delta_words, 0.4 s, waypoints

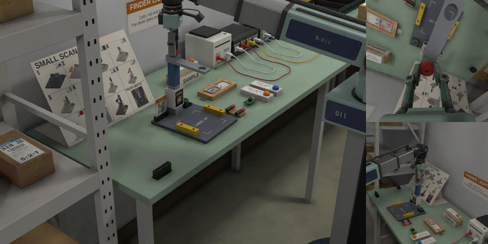R -40 668 1712, 0 100 0, -21 0 -98, 30. Base. Camera 926, -1 49 87, 100 1 0

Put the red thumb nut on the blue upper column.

R down 1 tipaway 0 open 11 B500500500
